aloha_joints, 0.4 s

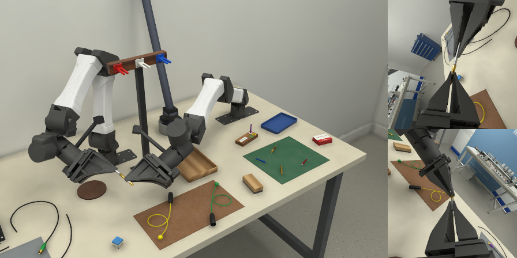R joints -56 -15 139 34 24 67, 320 -381 166, 84 39 -38, 54 -52 66, 5. L joints 57 64 42 6 68 109, 363 -355 148, 15 -93 -34, -50 23 -84, 6. Camera 1185 -688 824, -71 48 -51, 56 83 -1
[0.994, 1.110, 0.735, 0.103, 1.180, 1.899, 0.08, -0.984, -0.253, 2.427, 0.602, 0.416, 1.170, 0.07]

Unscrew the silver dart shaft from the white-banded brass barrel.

[0.993, 1.110, 0.735, 0.091, 1.186, 1.905, 0.00, -0.968, -0.233, 2.374, 0.624, 0.424, 1.006, 0.00]
